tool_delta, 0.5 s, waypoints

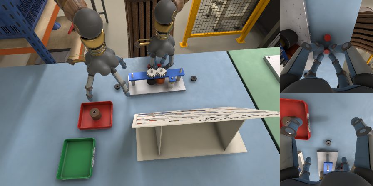R -159 552 406, 0 100 0, 60 0 80, 195, tips 0 -109 179, 111 0 179, 0 109 179, -110 0 179. L 83 608 550, 0 100 1, -77 0 64, 32, tips 0 26 179, 26 0 179, 0 -26 178, -26 0 179. Base. Camera 630, -3 85 52, 100 3 0

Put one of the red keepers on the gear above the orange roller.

R500500500t500499501i500500500m500500500r500500499 L500500503500500500484t500491499i491500500m500507500r509500500 B500500500
